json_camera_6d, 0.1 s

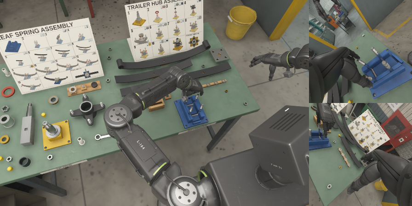R 460 -135 956, -4 48 87, -67 -66 34, 81, tips 13 -10 103, 18 89 104, 3 90 105, -11 90 102, -24 88 86. L 179 -30 1031, -4 48 87, -95 26 -18, 52, tips 13 5 105, 12 -83 105, 5 -36 62, -9 -34 55, -18 -33 49. Base. Camera 988, 3 -48 -88
{"right": {"position": [0.460, -0.135, 0.956], "rotation": [-0.742, 0.574, -0.347, -0.670, -0.661, 0.338], "gripper": 0.081, "thumb": [0.013, -0.010, 0.103], "index": [0.018, 0.089, 0.104], "middle": [0.003, 0.090, 0.105], "ring": [-0.011, 0.090, 0.102], "little": [-0.024, 0.088, 0.086]}, "left": {"position": [0.179, -0.030, 1.031], "rotation": [0.317, 0.836, -0.448, -0.948, 0.260, -0.184], "gripper": 0.052, "thumb": [0.013, 0.005, 0.105], "index": [0.012, -0.083, 0.105], "middle": [0.005, -0.036, 0.062], "ring": [-0.009, -0.034, 0.055], "little": [-0.018, -0.033, 0.049]}, "base": [0.000, 0.000, 0.000]}

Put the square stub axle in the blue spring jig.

{"right": {"position": [0.460, -0.135, 0.956], "rotation": [-0.742, 0.574, -0.347, -0.670, -0.661, 0.338], "gripper": 0.081, "thumb": [0.013, -0.010, 0.103], "index": [0.018, 0.089, 0.104], "middle": [0.003, 0.090, 0.105], "ring": [-0.011, 0.090, 0.102], "little": [-0.024, 0.088, 0.086]}, "left": {"position": [0.179, -0.035, 1.022], "rotation": [0.317, 0.836, -0.449, -0.948, 0.260, -0.184], "gripper": 0.052, "thumb": [0.013, 0.005, 0.104], "index": [0.012, -0.083, 0.105], "middle": [0.005, -0.036, 0.062], "ring": [-0.009, -0.034, 0.055], "little": [-0.018, -0.033, 0.049]}, "base": [0.000, 0.000, 0.000]}
